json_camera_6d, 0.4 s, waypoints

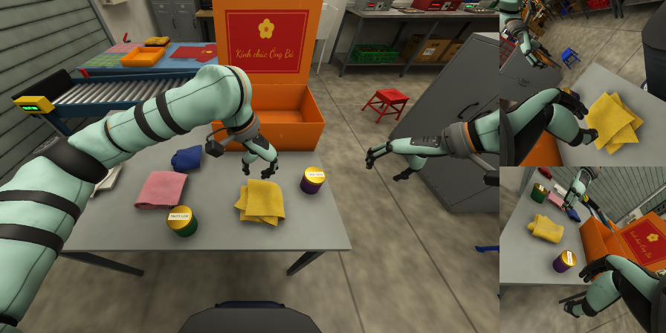R 321 10 401, -1 63 78, -76 -51 41, 46, tips 13 10 104, 18 69 105, 4 69 105. L 15 16 408, -21 62 76, -98 -16 -14, 28, tips 13 -19 104, 17 -60 105, 4 -60 105. Base. Head 0 36. Camera 474, 0 -64 -77
{"right": {"position": [0.321, 0.010, 0.401], "rotation": [-0.651, 0.586, -0.482, -0.759, -0.508, 0.408], "gripper": 0.046, "thumb": [0.013, 0.010, 0.104], "index": [0.018, 0.069, 0.105], "middle": [0.004, 0.069, 0.105]}, "left": {"position": [0.015, 0.016, 0.408], "rotation": [-0.031, 0.772, -0.635, -0.977, -0.157, -0.143], "gripper": 0.028, "thumb": [0.013, -0.019, 0.104], "index": [0.017, -0.060, 0.105], "middle": [0.004, -0.060, 0.105]}, "base": [0.000, 0.000, 0.000], "head": [0.001, 0.621]}

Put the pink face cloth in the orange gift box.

{"right": {"position": [0.238, 0.017, 0.402], "rotation": [-0.407, 0.700, -0.587, -0.911, -0.355, 0.209], "gripper": 0.046, "thumb": [0.013, 0.010, 0.104], "index": [0.018, 0.069, 0.105], "middle": [0.004, 0.069, 0.105]}, "left": {"position": [-0.135, -0.008, 0.412], "rotation": [-0.015, 0.770, -0.638, -0.997, -0.062, -0.052], "gripper": 0.028, "thumb": [0.013, -0.019, 0.104], "index": [0.017, -0.060, 0.105], "middle": [0.004, -0.060, 0.105]}, "base": [0.000, 0.000, 0.000], "head": [0.001, 0.621]}
